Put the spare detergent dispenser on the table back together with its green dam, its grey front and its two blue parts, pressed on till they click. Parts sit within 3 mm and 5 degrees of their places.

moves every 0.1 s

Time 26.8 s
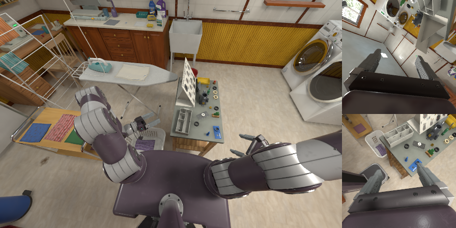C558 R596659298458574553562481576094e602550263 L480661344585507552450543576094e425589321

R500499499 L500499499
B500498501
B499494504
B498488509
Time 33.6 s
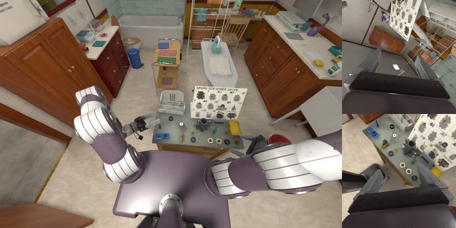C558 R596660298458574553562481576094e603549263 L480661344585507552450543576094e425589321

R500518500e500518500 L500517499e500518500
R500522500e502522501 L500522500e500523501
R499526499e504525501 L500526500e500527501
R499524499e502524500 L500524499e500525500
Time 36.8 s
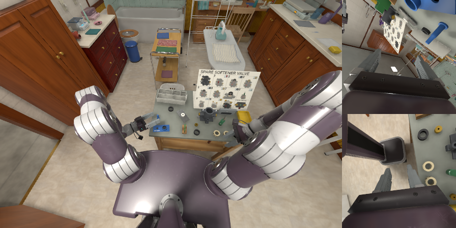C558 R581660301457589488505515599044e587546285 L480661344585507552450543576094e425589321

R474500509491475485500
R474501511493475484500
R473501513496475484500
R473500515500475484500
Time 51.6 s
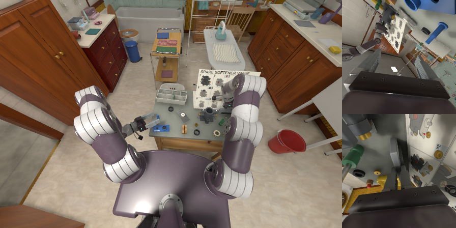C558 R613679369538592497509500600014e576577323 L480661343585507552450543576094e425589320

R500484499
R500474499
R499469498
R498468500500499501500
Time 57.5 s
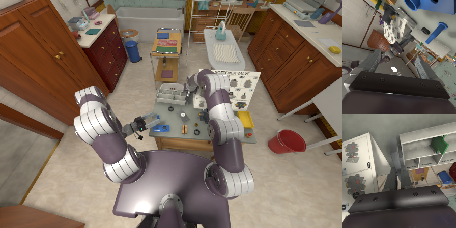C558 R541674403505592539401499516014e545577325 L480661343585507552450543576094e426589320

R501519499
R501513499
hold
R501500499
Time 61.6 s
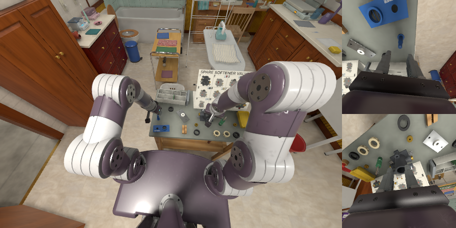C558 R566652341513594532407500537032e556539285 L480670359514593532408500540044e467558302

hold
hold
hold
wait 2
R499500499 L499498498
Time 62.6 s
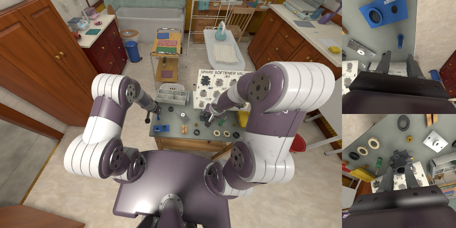C558 R566652341513594532407500537032e556539285 L480670358514593533408500540044e466558302

L501512501
L500521501
L500526501
R500499499 L500523500
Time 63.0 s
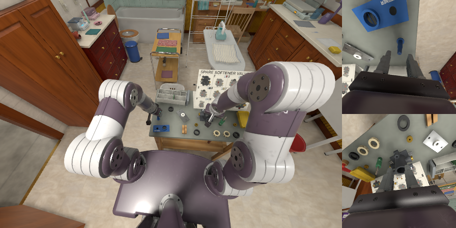C558 R566652341513594532407500537032e556539285 L480678359514594532408500540044e467566303

L500516499
hold
L500502498
hold
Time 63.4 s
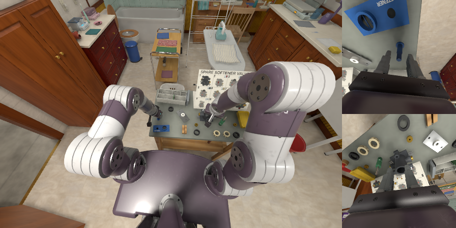C558 R566652341513594532407500537032e556539285 L481683359514593533408500540044e467570304

hold
hold
L500499499500500500460
L500499499500500500460
L500499499500500500465
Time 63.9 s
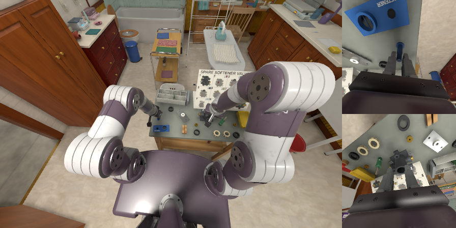C558 R566652341513594532407500537032e556539285 L481683359514594532408500540012e467570304

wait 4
R500499499
hold
hold
L500492500
L500483503501499500500
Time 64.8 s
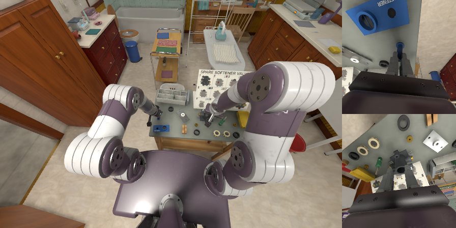C558 R566652341513594532407500537032e556539285 L481681359514593533408500540011e467569304

L501475517502497500500
L502471533504495499500
L504472546505495499500
L505476552506495499500
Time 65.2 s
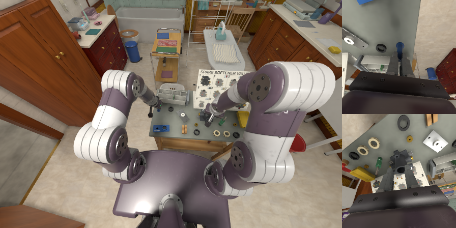C558 R566652341513594532407500537032e556539285 L482670374513592538406499534011e468562310

L505479556506495499500
L505481558506494498500
L505483558506494498500
L506485557505495499500
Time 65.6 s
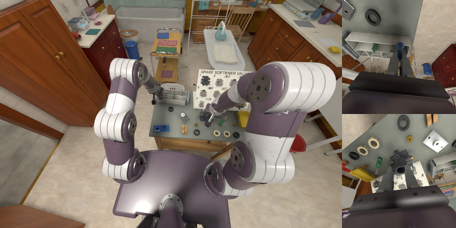C558 R566652341513594532407500537032e556539285 L483664397511589545403499526011e470561323

L506489553503495499500
L505493547501495499500
L503496538498496500500
L502498529495497501500
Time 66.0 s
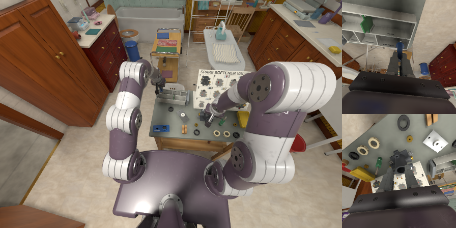C558 R566652340513594532407500537032e556539284 L485662415509590543402500520011e471570332

L501501521493497501500
L501503514493497501500
L501505508495498501500
L500505505497499501500
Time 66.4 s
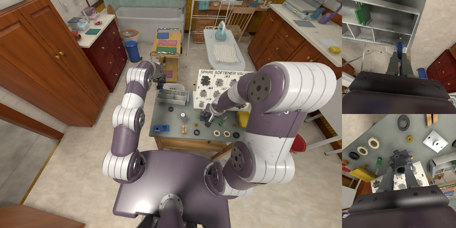C558 R566652340513594532407500537032e556539284 L486664420506594535401500517011e472580338

L500505502
L500503500500499500500
L500502499
hold
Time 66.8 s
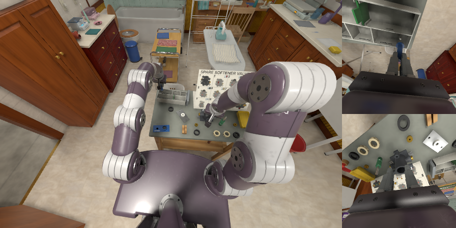C558 R566652340513594532407500537032e556539284 L486666421505594534401500516011e473583339

hold
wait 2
L500505498
L500511497
L500515497
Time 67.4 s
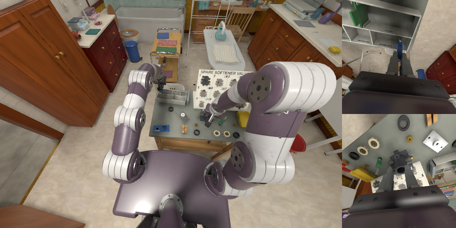C558 R566652340513594532407500537032e556539284 L486669421506594534401500516011e473584339

L500516497
L500517498
L500516498
L500515499
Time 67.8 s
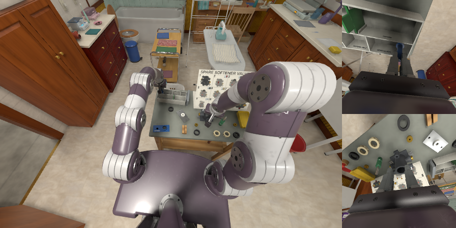C558 R566652340513594532407500537032e556539284 L486676420506594534401500516011e473588340

L500516499
L500515500
L500513500
L500512500
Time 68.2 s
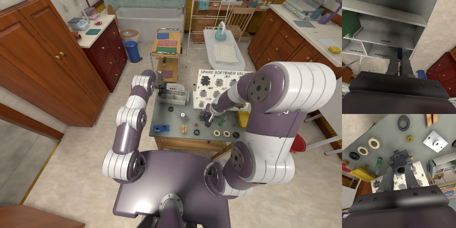C558 R566652341513594532407500537032e556539285 L486681422506593535401500516011e473592342

L500516500
hold
hold
L500509499
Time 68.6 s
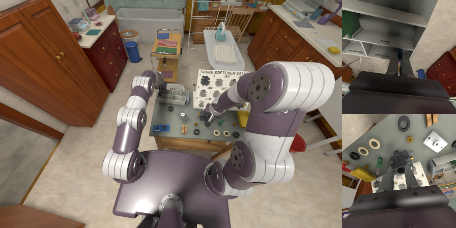C558 R566652341513594532407500537032e556539286 L486681422506593536401500516011e473593343

L500504498
L500500497
L500497497
L500496497
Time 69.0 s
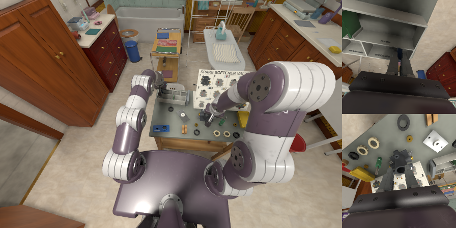C558 R566652340513594532407500537032e556539284 L486681420505594535401500516011e473591341

hold
L500496498
L500497499499501499500
hold
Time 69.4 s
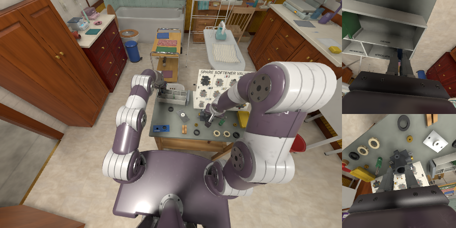C558 R566652340513594532407500537032e556539284 L486680420506594534401500516011e473591341

hold
L500499499
L500501498
hold
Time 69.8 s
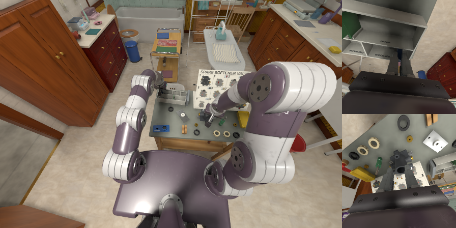C558 R566652340513594532407500537032e556539284 L486681420506594534401501516011e473591341

hold
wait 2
L500499499500500500514
hold
hold
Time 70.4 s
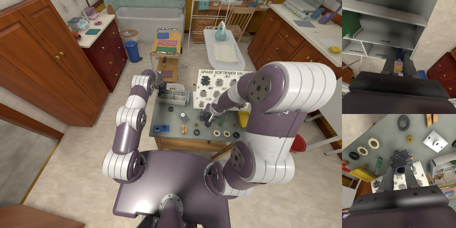C558 R566652340513594532407500537032e556539284 L486681420506594535401500516025e473591341

hold
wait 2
L499493499
L499485497499499500500
L500477492497497501500
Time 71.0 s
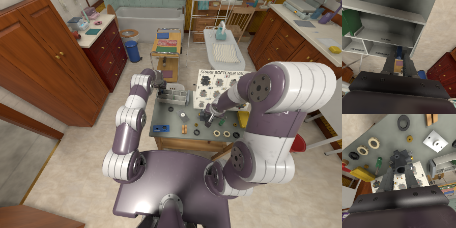C558 R566652340513594532407500537032e556539284 L486678420506594534401501516025e473589341

L501474483494496502500
L501477467491494503500
L502483451489492504500
L503488444492491503500
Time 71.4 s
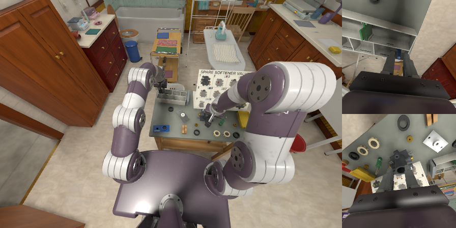C558 R566652340513594532407500537032e556539284 L486669408500597524400498508025e475577336

L503491444497492502500
L503494443500493501500
L504496443501493501500
L504497443501492500500
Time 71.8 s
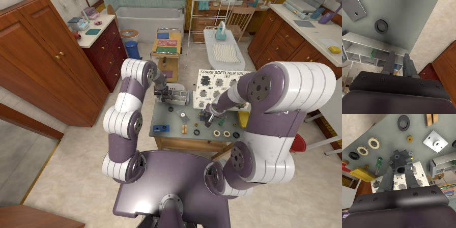C558 R566652340513594532407500537032e556539285 L488667386496597523400496497025e477562324

L504498444502492500500
L503499444503493500500
L504501444503493500500
L504503444503492499500
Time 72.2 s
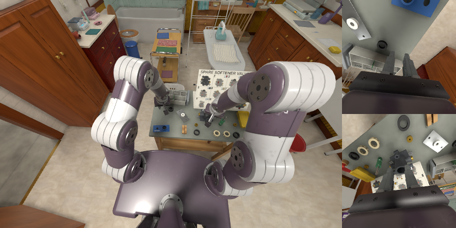C558 R566652341513594532407500537032e556539285 L489666367494596527401497488025e479553311

L504505444504492499500
L503508447504492499500
L502511452503492499500
L501513467502493499500
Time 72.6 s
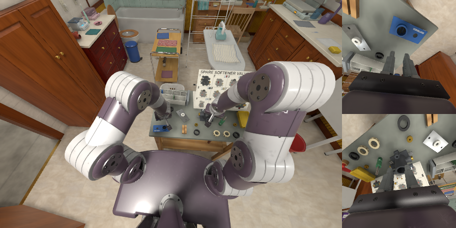C558 R566652341513594532407500537032e556539285 L491669343491594532403499475025e479555295

L500512481501495500500
L500507492
L500503497
hold
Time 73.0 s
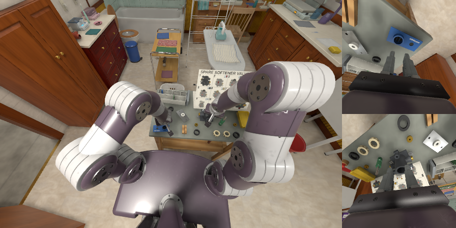C558 R566652341513594532407500537032e556539285 L491672338490594533404500471025e479558291

hold
hold
L501505499500500499540
L502512500499500499540
